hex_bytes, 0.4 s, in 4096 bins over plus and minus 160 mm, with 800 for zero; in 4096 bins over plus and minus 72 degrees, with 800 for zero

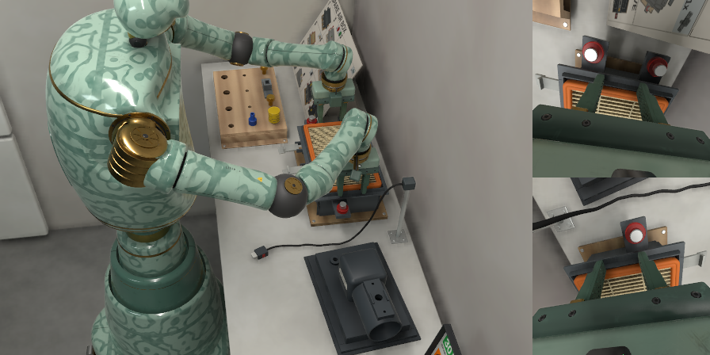R 208 1274 1195, 1 100 -1, -99 0 -12, 50. L 173 1274 1473, 0 100 2, 99 0 12, 50. Base. Camera 1397, -1 72 70, 100 1 0

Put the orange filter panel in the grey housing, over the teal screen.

8397F88058008008008B883F7F88038008008008B3800800800
